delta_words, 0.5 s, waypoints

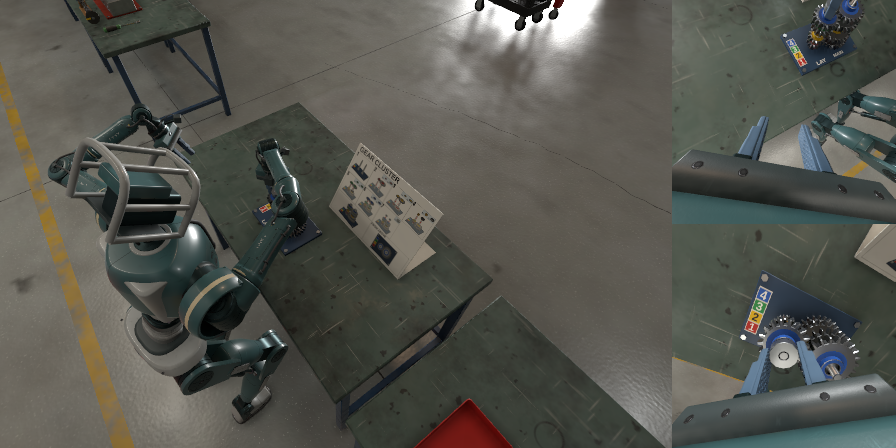R -229 1060 950, -1 100 -1, 96 1 -28, 36. L -551 974 1047, 49 87 -5, -8 -1 -100, 43. Base. Camera 1213, -1 80 60, 100 1 0

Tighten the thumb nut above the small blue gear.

R right 1 away 1 cw 65 tipright 1 close 36 L right 0 B500500500
